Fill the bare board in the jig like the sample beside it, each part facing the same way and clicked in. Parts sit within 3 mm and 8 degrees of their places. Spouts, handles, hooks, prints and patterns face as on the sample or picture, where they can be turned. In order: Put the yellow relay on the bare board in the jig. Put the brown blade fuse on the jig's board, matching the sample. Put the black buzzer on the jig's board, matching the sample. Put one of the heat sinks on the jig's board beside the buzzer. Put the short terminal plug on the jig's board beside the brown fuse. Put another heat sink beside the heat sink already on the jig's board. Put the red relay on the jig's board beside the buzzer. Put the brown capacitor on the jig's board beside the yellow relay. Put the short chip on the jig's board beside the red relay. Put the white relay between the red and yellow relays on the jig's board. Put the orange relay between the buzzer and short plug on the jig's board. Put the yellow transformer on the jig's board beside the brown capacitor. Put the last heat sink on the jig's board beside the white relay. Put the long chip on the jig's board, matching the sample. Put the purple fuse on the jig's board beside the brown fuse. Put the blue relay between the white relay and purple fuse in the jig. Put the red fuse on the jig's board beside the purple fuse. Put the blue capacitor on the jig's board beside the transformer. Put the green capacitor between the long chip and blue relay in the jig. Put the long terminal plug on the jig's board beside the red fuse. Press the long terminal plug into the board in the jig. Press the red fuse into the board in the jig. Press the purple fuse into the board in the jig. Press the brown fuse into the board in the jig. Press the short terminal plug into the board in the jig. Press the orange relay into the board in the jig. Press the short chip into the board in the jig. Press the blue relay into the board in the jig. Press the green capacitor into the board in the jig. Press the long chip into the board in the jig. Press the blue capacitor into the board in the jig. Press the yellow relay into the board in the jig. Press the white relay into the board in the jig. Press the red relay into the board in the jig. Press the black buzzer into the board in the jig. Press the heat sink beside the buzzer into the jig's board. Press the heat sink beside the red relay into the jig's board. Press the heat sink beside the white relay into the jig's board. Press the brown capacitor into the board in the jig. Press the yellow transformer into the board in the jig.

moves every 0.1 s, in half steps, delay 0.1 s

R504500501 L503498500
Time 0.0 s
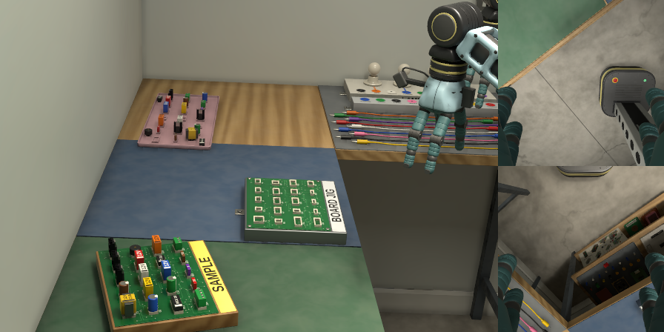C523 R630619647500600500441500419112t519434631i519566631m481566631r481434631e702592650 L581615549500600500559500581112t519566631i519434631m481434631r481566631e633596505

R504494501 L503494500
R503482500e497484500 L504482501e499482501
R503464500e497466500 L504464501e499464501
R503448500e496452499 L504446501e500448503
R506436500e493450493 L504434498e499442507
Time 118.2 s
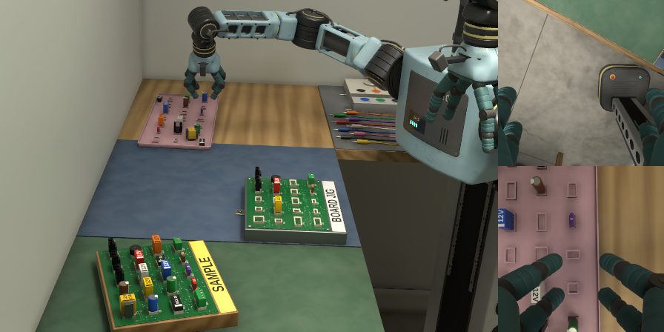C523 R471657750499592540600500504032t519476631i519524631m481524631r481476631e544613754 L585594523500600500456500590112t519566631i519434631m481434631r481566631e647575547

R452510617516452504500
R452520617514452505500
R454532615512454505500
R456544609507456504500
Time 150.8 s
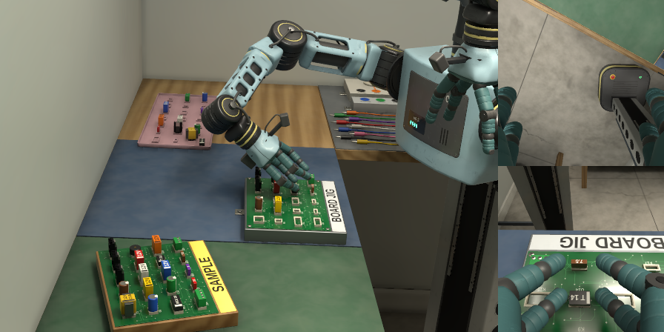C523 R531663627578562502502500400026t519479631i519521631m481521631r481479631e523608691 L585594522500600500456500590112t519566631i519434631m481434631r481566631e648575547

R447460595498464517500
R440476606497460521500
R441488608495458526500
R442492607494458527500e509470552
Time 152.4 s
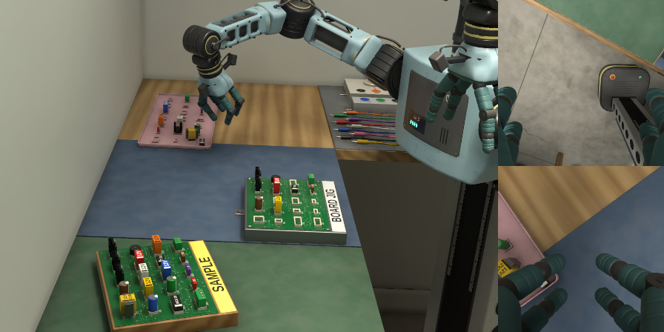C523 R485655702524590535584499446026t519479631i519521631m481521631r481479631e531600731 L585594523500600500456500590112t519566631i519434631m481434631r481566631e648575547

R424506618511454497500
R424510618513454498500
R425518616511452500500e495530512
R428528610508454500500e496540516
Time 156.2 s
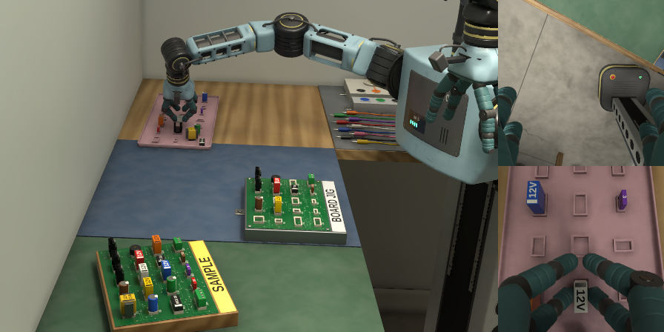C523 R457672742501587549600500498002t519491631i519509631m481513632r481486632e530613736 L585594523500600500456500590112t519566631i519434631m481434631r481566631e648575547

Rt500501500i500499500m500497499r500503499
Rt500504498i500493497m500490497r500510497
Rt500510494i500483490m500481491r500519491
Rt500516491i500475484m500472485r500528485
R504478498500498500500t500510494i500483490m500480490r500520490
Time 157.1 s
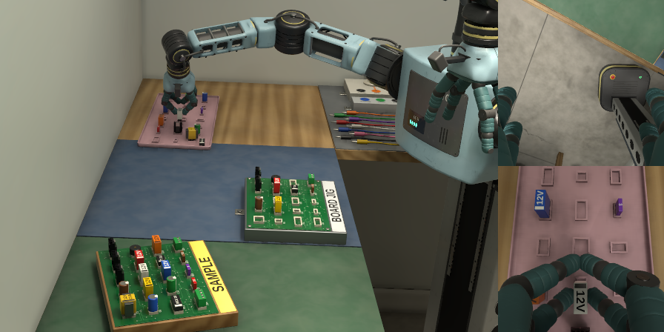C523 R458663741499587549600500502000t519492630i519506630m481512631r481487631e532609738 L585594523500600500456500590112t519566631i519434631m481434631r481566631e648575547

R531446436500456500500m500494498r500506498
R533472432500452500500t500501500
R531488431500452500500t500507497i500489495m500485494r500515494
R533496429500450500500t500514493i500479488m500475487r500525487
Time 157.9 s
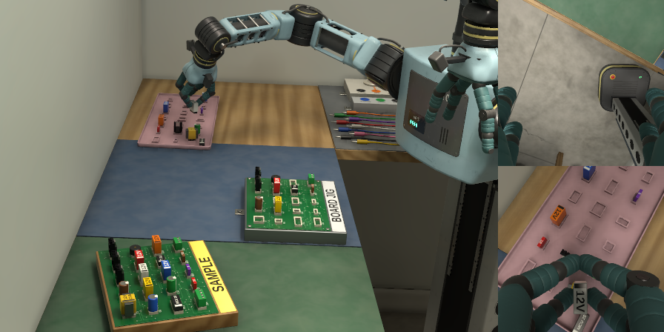C523 R467654717472587541583500556000t519493629i519505629m481511631r481487631e539609747 L585594523500600500456500590112t519566631i519434631m481434631r481566631e648575547

R533500429499450499500t500499500
R534500431500452500500
R534500431500450500500t500507497i500490495m500485493r500516493
R535500429500450500500t500513493i500480488m500475487r500525487
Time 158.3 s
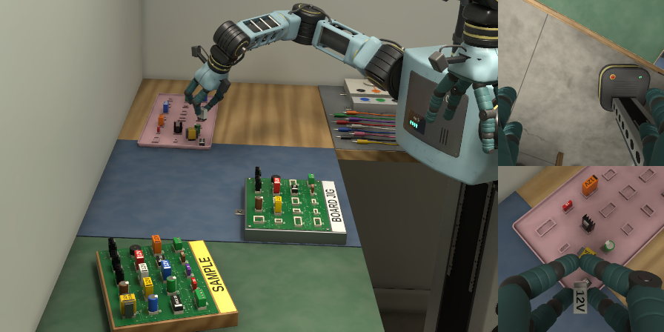C523 R472654706463587533566500575000t519491630i519506629m481512631r481487631e540608748 L585594523500600500456500590112t519566631i519434631m481434631r481566631e647575547

R534500428499450499500t500513493m500475486r500526486
R534500428499450499500t500505498i500491495m500484493r500516493
R534500428499450499500t500498501i500501500m500494498r500506498
R535500429499452499500t500497501i500502500m500495498r500505498
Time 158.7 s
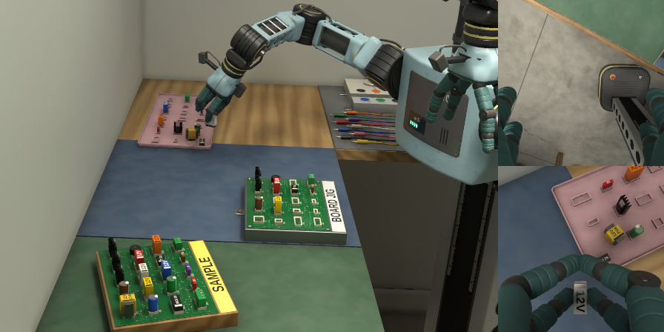C523 R478654692454587519537500593000t519493629i519505629m481511631r481487631e540609749 L585594523500600500456500590112t519566631i519434631m481434631r481566631e647575547

R535498429499452499500i500502500
R535498429499450499500t500502499i500496498m500490496r500510496e495486490
R535500429500450500500t500510495i500485492m500480490r500521490
R535500429500450500500t500516492i500478487m500471484r500529484
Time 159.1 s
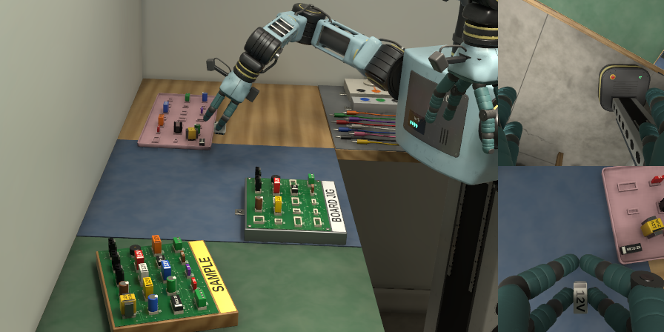C523 R484654679451587505508499600000t519492629i519505628m481512631r481487631e539607747 L585594523500600500456500590112t519566631i519434631m481434631r481566631e647575547

R537500428499450499500t500512494i500483490m500475487r500525487
R537498428499450499500t500505498i500493496m500484493r500516493
R535498429497450500500t500498501i500502501m500494498r500506498
R537498431497450500500t500497501i500503501m500495498r500505498
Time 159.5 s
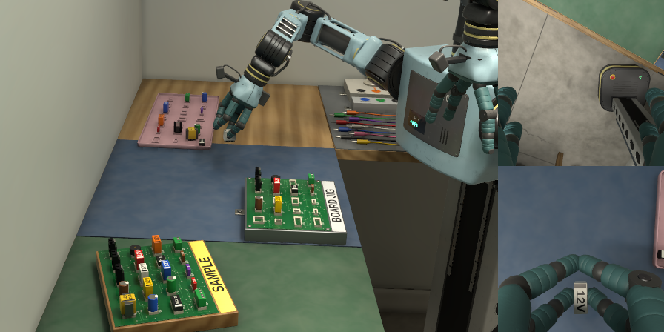C523 R490654666452587490478499598000t519493629i519504628m481511631r481488631e537605744 L585594522500600500456500590112t519566631i519434631m481434631r481566631e648575547

R537500431497450500500i500503501
R538498429500450500500t500502499i500497499m500490496r500510496
R538500429500450500500t500510496i500486493m500480490r500521491e485484472
R538498429500450500500t500516492i500477486m500471483r500529484e485484469
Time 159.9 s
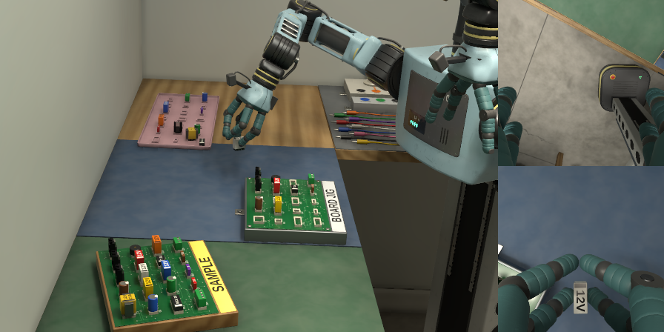C523 R497654653457587476450499587000t519492629i519505628m481512631r481487631e535604740 L585594523500600500456500590112t519566631i519434631m481434631r481566631e648575547

R537498431497450500500t500512494i500483490m500475486r500525487e486486471
R537498431499452499500t500505498i500492496m500484493r500515493
R537498431499452499500t500498501i500502501m500494498r500505498
R538498429499450499500t500497501i500503501m500495498r500505498
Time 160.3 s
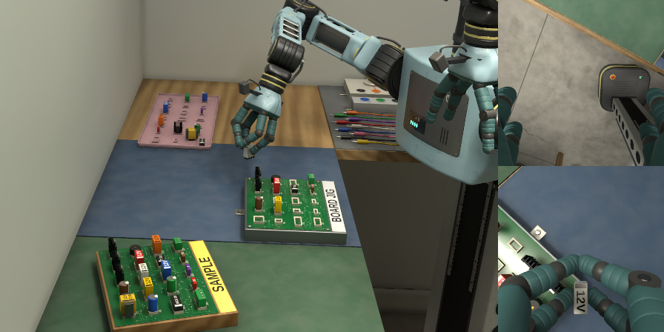C523 R503654640466587465427499569000t519493629i519504628m481512631r481488631e532601734 L585594522500600500456500590112t519566631i519434631m481434631r481566631e648575547

R537500431497450500500i500503501
R538500432497450500500t500502499i500497498m500490496r500510496
R538500432497450500500t500510495i500486492m500479490r500520490
R538502432499450499500t500516492i500477486m500471483r500529484
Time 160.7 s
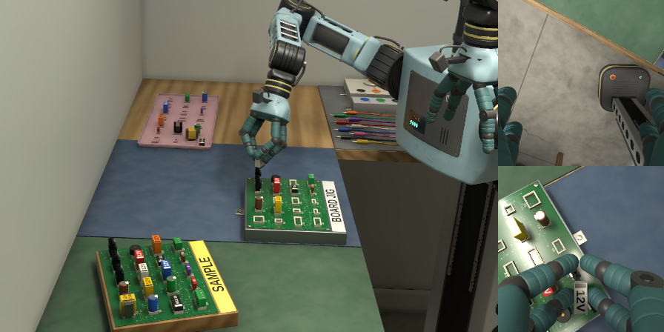C523 R510654628478587456410500544000t519492629i519505628m481512631r481487631e528601727 L585594522500600500456500590112t519566631i519434631m481434631r481566631e648575547

R538504432499450499500t500512494i500483490m500475486r500525487e481500444
R537508436499454499500t500505498i500493496m500484492r500516493
R533508443497458500500t500498501i500503501m500494498r500506498
R525506458499470501500t500497502i500504502m500495499r500505499
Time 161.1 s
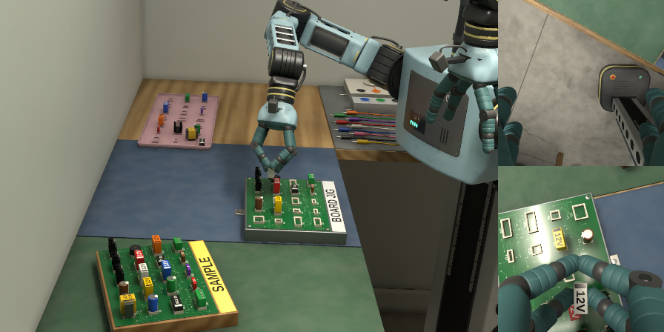C523 R517655615492587452401500516000t519493628i519504627m481511631r481488631e525601718 L585594522500600500456500590112t519566631i519434631m481434631r481566631e648575547

R515504478499482501500t500497501m500495498
Rt500502499i500496499m500490496r500510496
Rt500511495i500485492m500479489r500521490
Rt500517492i500477486m500471483r500529484
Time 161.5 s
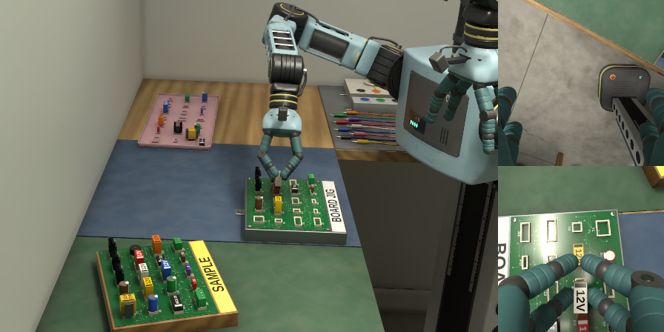C523 R519656611497587451400500505000t519492629i519505628m481512631r481487631e525602715 L585594522500600500456500590112t519566631i519434631m481434631r481566631e648575547

Rt500512494i500482490m500475486r500525487
Rt500505498i500492496m500484493r500516493
Rt500498501i500502501m500494498r500506498
Rt500497501i500503501m500495498r500505498
R502500504
Rt500502499i500497498m500490496r500510496
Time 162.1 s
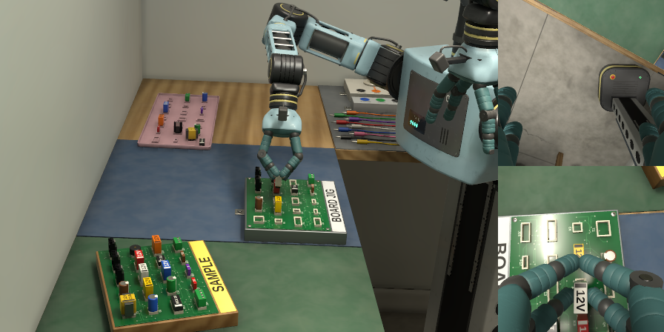C523 R519656611497587450400500505000t519491630i519507629m481512631r481487631e525602715 L585594522500600500456500590112t519566631i519434631m481434631r481566631e648575547

Rt500510495i500485492m500479490r500520490
R500498503t500516491i500477486m500471483r500529483
Rt500512494i500482490m500475486r500525487
Rt500505498i500492496m500484492r500516493
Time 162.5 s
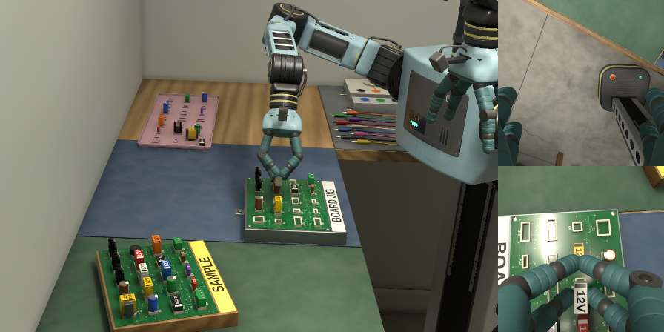C523 R519656611497587450400500505000t519493628i519504627m481511631r481488631e525602715 L585594522500600500456500590112t519566631i519434631m481434631r481566631e648575547

Rt500498501i500502501m500494498r500506498
Rt500497501i500503501m500495498r500505498
Ri500503501
Rt500501500i500498500m500491497r500509497
Rt500509496i500487493m500481491r500520491
Rt500516492i500478486m500471484r500529484
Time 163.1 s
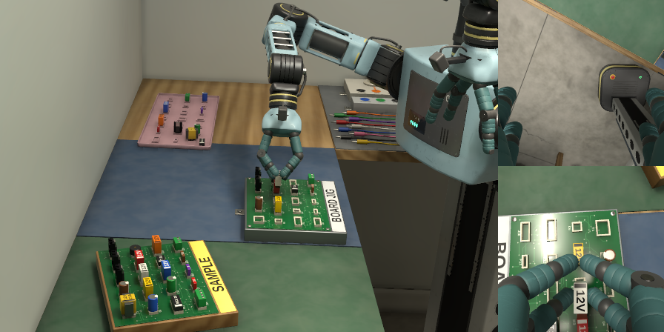C523 R519656611497587450400500506000t519491629i519506628m481512631r481487631e525602715 L585594522500600500456500590112t519566631i519434631m481434631r481566631e648575547

Rm500472483
Rt500508496i500487493m500479489r500521489
R501504501500498500500t500502500i500497499m500488495r500512495
R503516500501492499500t500497501i500504502m500495498r500505498
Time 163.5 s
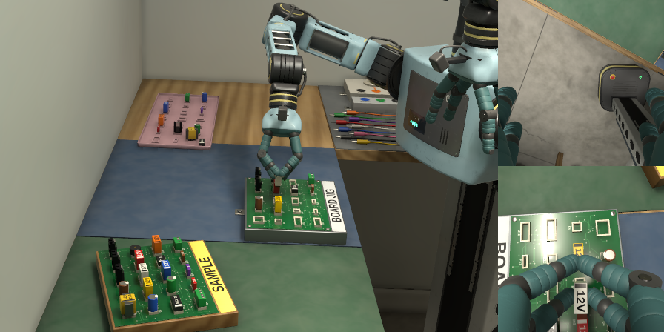C523 R519656611497587450400500505000t519493628i519504627m481511631r481488631e525602715 L585594522500600500456500590112t519566631i519434631m481434631r481566631e648575547

R503530500501490499500t500497501
R501544501
R501546501500496500500t500506498i500492496m500485494r500514494
R501534501t500513494i500481490m500476488r500524488
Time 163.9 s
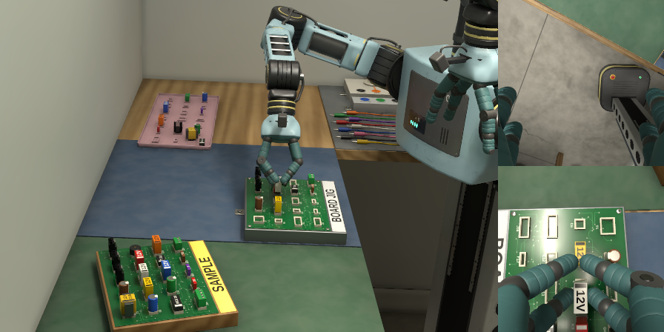C523 R519660611500587451400500501001t519490630i519507629m481512631r481487631e524604714 L585594522500600500456500590112t519566631i519434631m481434631r481566631e648575547

R503520503t500516492i500478486m500471483r500529484
R502512504t500509495i500487492m500479489r500522489
Rt500502499i500497498m500488495r500512495
Rt500497501i500504501m500495498r500505498
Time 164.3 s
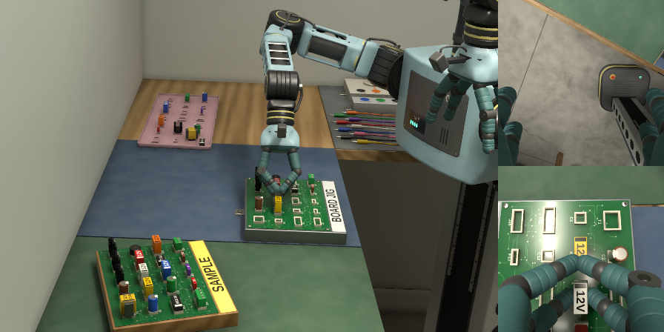C523 R519665611500587451400500500000t519493629i519504628m481511631r481488631e523606714 L585594522500600500456500590112t519566631i519434631m481434631r481566631e648575547

R501502501
Ri500502501
Rt500506498i500492497m500486494r500514494
Rt500513494i500481490m500476487r500524488
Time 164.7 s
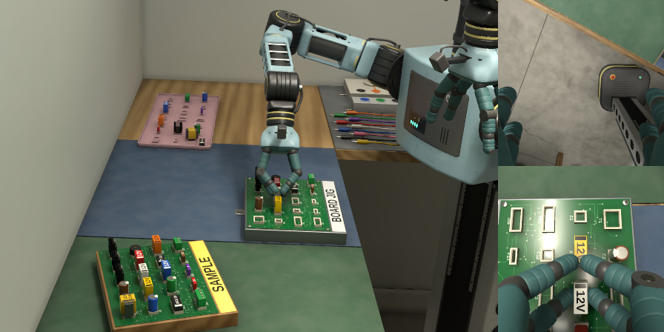C523 R519665611500587451400500500000t519491629i519506628m481512631r481487631e523606714 L585594522500600500456500590112t519566631i519434631m481434631r481566631e648575547

Rt500515492i500478486m500471483r500528484
Rt500508496i500487493m500479490r500520490
Rt500501500i500497499m500489496r500511496
Rt500497502i500504502m500495499r500505499
Rt500497501m500495498
Rt500499500r500505498
Rt500507497i500490495m500483493r500516493
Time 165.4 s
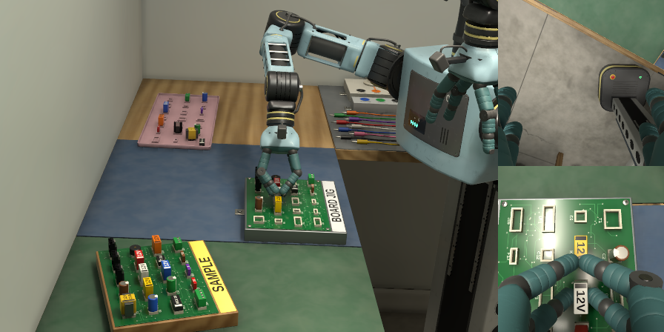C523 R519665611500587451400500500001t519490630i519507629m481512631r481487631e523606714 L585594522500600500456500590112t519566631i519434631m481434631r481566631e648575547

Rt500515492i500479487m500474486r500526486
Rt500515492i500478486m500471484r500528484
Rt500508497i500488494m500480491r500519491
Rt500501500i500498499m500490496r500510496
Rt500497501i500503501m500495498r500504498
Rt500494501i500507502m500498499r500502499
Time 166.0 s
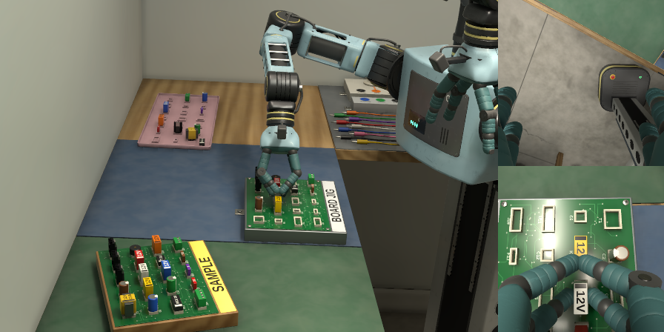C523 R519665611500587451400500500000t519492629i519505628m481512631r481487631e523606714 L585594522500600500456500590112t519566631i519434631m481434631r481566631e648575547

Rt500490502i500512503m500503500r500498500
Rt500488501i500515502m500506500r500495500
Rt500492501i500511501m500506500r500495500
Ri500506500r500496500
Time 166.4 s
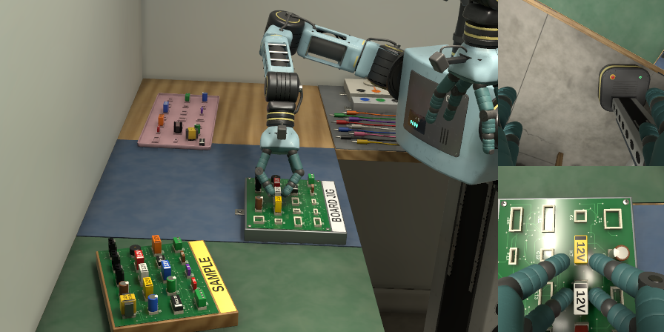C523 R519666611500587451400500500023t519480631i519519631m481517631r481483631e523607714 L585594522500600500456500590112t519566631i519434631m481434631r481566631e648575547

Rt500500501i500501500
Rt500501500
R500494503
R500480503i500499500
R498464509500502500500t500501500
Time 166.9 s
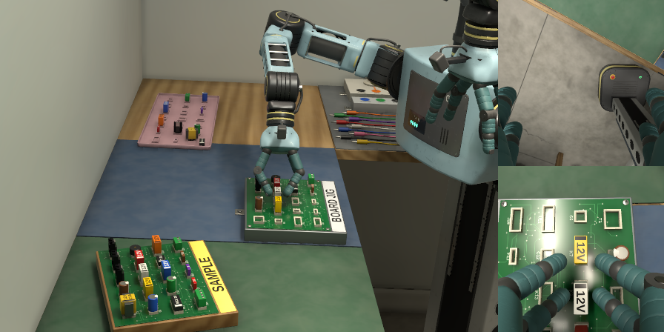C523 R519665611500587451400500500024t519480631i519520631m481519631r481481631e523606714 L585594522500600500456500590112t519566631i519434631m481434631r481566631e648575547

R479456538500512500500e513482533
R459458571500524500500t500501500i500499500
R442470599500534500500
R435482612500540500500
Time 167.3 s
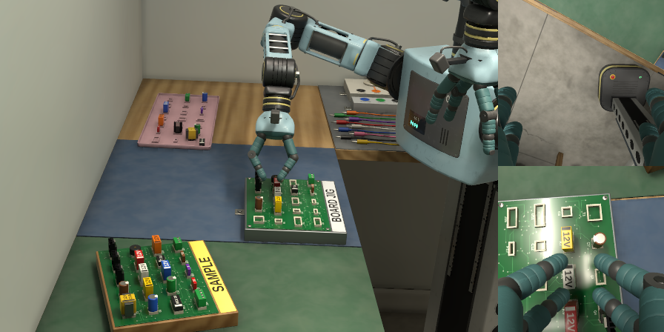C523 R513658620494587451401500512022t519481631i519519631m481519631r481481631e526604724 L585594522500600500456500590112t519566631i519434631m481434631r481566631e648575547

R431490613500542500500
R431496613500542500500
R431500613500540500500e540520575
R432500614503540500500
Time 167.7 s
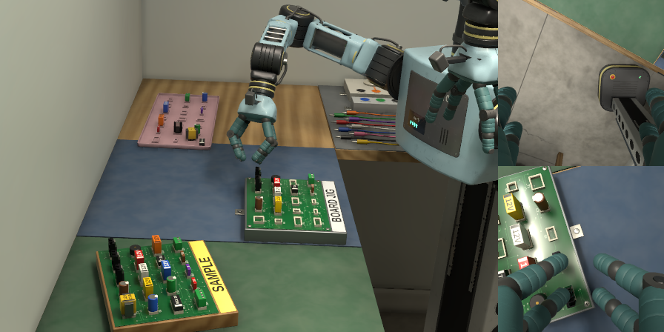C523 R501657640483587453407501536022t519481631i519519631m481519631r481481631e533608739 L585594522500600500456500590112t519566631i519434631m481434631r481566631e647575547

R432500614503542500500
R432500614501542501500
R432502614500542500500
R432500614500542500500
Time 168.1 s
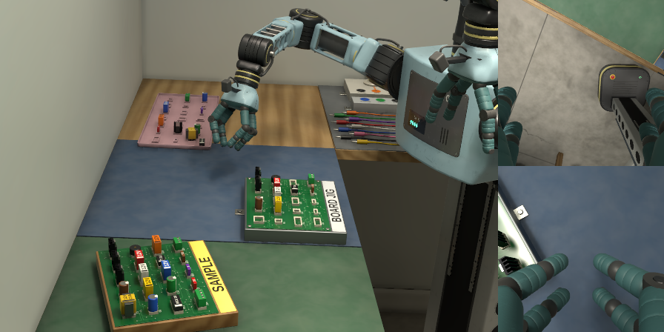C523 R488657659472587459418501557022t519481631i519519631m481519631r481481631e540613750 L585594523500600500456500590112t519566631i519434631m481434631r481566631e647575547

R434500616501542499500
R434500616501542501500
R434500616501542501500
R434500616501542501500
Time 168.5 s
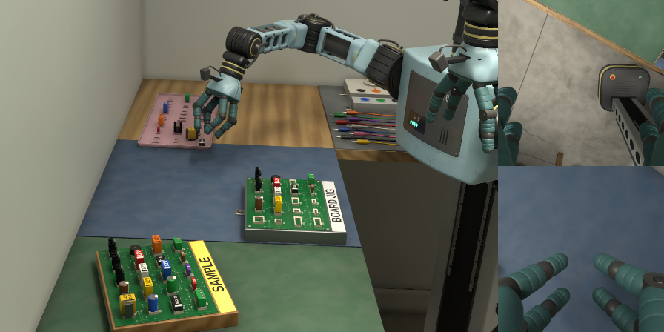C523 R476657679463587466434501575022t519481631i519519631m481519631r481481631e546617756 L585594523500600500456500590112t519566631i519434631m481434631r481566631e647575547

R432500617503542500500
R432500614501540501500
R432500614501540501500
R434500616501542501500
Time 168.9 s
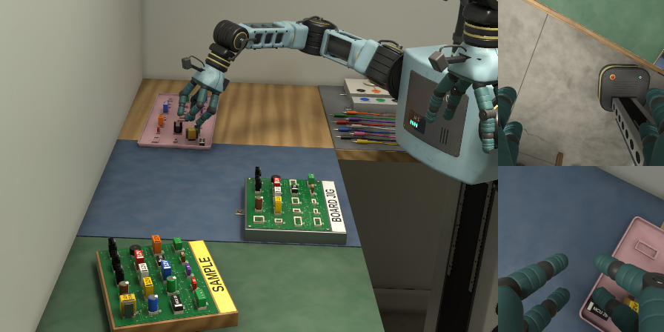C523 R464657699457587476454501589022t519481631i519519631m481519631r481481631e549619758 L585594523500600500456500590112t519566631i519434631m481434631r481566631e647575547

R434500616501542501500
R434504616501542501500
R435512614501542501500e488490489
R437520613501540501500e484488485
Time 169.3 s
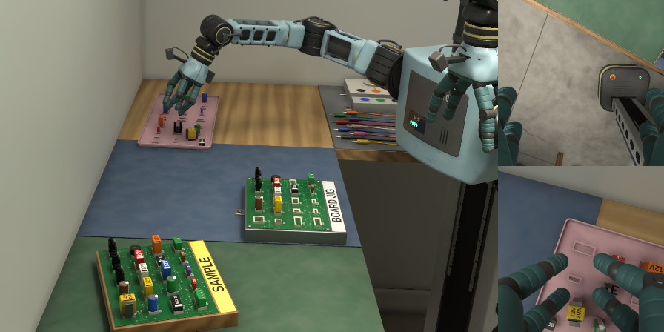C523 R454657716453587486474502596022t519481631i519519631m481519631r481481631e548619758 L585594523500600500456500590112t519566631i519434631m481434631r481566631e647575547

R440530606501538501500e481486482
R446536597501536501500e475492480
R459534577501528501500
R472526553503520503500
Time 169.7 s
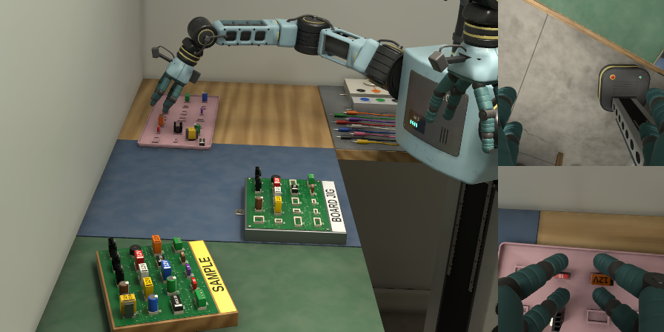C523 R443664736451587497497502600022t519481631i519519631m481519631r481481631e544617755 L585594523500600500456500590112t519566631i519434631m481434631r481566631e648575547

R487514529
hold
hold
hold
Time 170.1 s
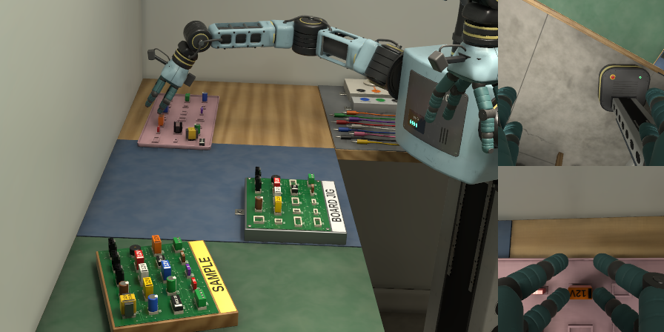C523 R441666740450587500502501600022t519481631i519519631m481519631r481481631e544618754 L585593523500600500456500590112t519566631i519434631m481434631r481566631e648575547

hold
hold
hold
R503498497
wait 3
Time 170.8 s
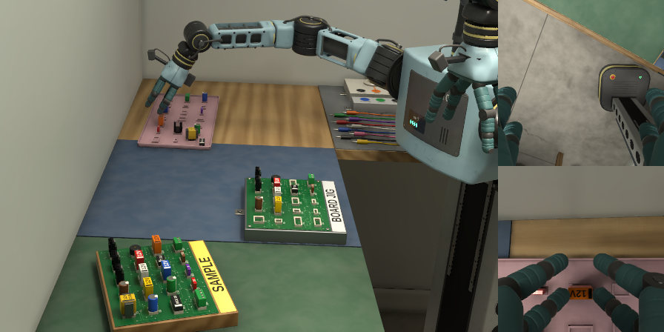C523 R441666739450587500502501600022t519481631i519519631m481519631r481481631e544618754 L585594523500600500456500590112t519566631i519434631m481434631r481566631e648575547

Rt500494500i500506500m500506500r500494500
Rt500493500i500507500m500507500r500493500
hold
hold
hold
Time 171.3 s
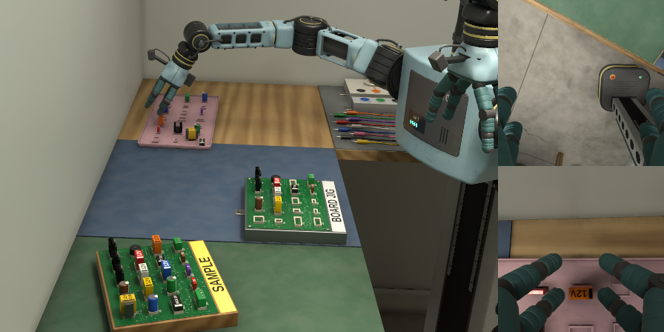C523 R441666739450587500502501600035t519474631i519525631m481525631r481475631e544617754 L585593523500600500456500590112t519566631i519434631m481434631r481566631e648575547

hold
R503500500
R503508500
R504518498500502500500
R503524497
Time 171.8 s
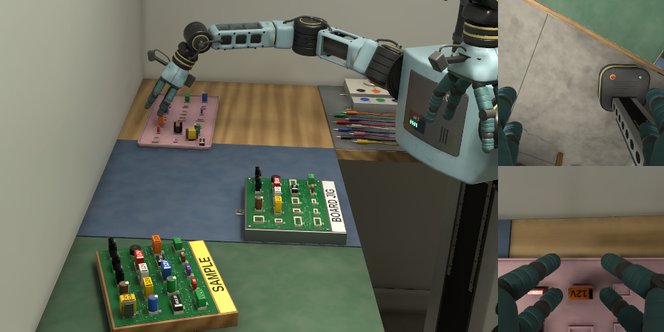C523 R441667739450587500502501600036t519474631i519526631m481526631r481474631e544618754 L585594523500600500456500590112t519566631i519434631m481434631r481566631e648575547

R501528499
R503524500
R503516500
R503508500
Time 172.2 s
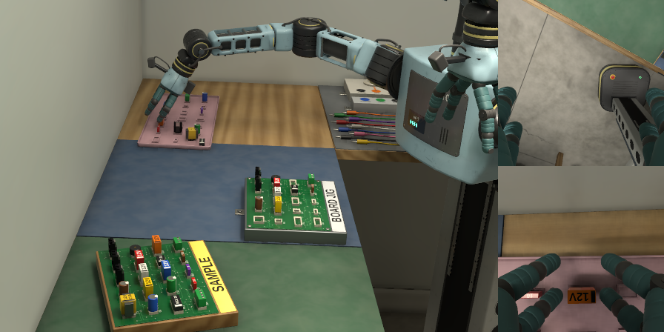C523 R441671739450587501503501600036t519474631i519526631m481526631r481474631e543619754 L585594523500600500456500590112t519566631i519434631m481434631r481566631e648575547

hold
hold
hold
Rt500505500i500496500m500495500r500505500
hold
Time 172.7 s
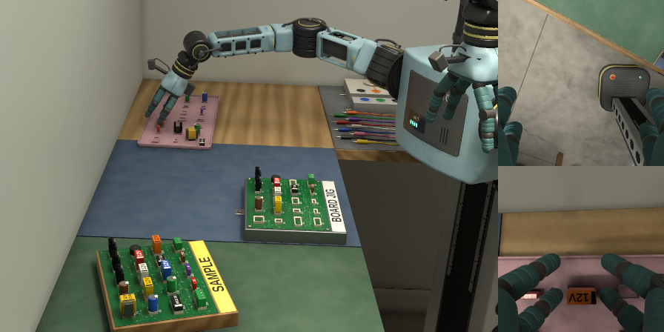C523 R441672739450587501503501600035t519474631i519526631m481526631r481474631e543619754 L585594523500600500456500590112t519566631i519434631m481434631r481566631e648575547

Rt500505500i500496500m500495500r500505500
Rt500505500i500496500m500495500r500505500
Rt500505500i500496500m500494500r500505500
Rt500505500i500496501m500499500r500499500
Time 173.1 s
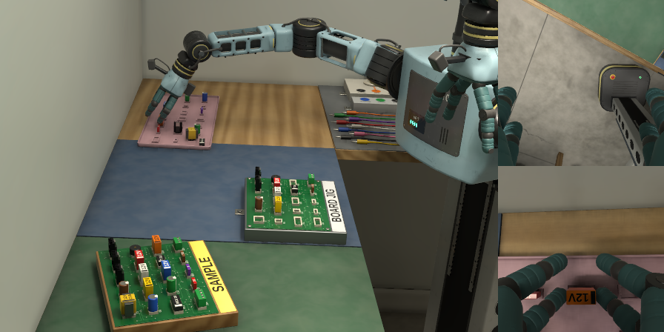C523 R441672739450587501503501600022t519482631i519520631m481521632r481479631e543619754 L585594523500600500456500590112t519566631i519434631m481434631r481566631e648575547

Rt500505500i500496501r500499500
Rt500505500i500495500m500500499
Rt500505500i500494500
Rt500505500i500494500
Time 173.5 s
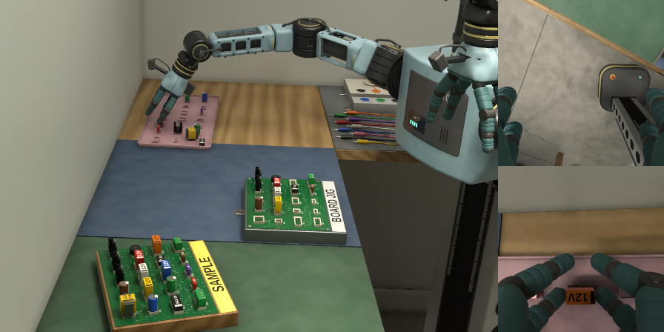C523 R441672739450587501503501600012t519488631i519516631m481521631r481478632e543619754 L585594523500600500456500590112t519566631i519434631m481434631r481566631e648575547

Rt500505500i500494500
Rt500505500i500494500
Rt500504500i500494500
Rt500501500i500496500r500502500
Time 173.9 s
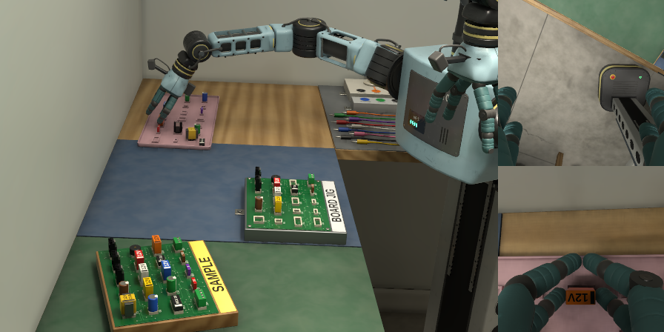C523 R441672739450587501503501600000t519494631i519508632m481521631r481478632e543619754 L585594523500600500456500590112t519566631i519434631m481434631r481566631e648575547

Rt500505497i500493496m500492497r500509497
Rt500506497i500492495m500490497r500511497
Ri500492495r500510497
Rt500502499i500497498m500495499r500505499
hold
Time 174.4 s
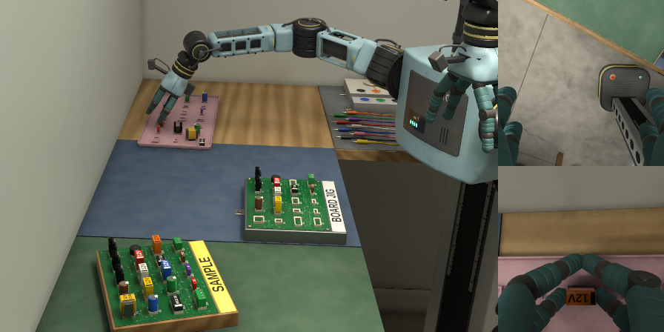C523 R441672739450587501503501600000t519495631i519508630m481520631r481480631e543619754 L585593523500600500456500590112t519566631i519434631m481434631r481566631e648575547

hold
Rm500495499
Rt500501499
hold
hold
hold
hold
Rt500502500i500496499
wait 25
R503492500
R504466498
R507434495500504500500
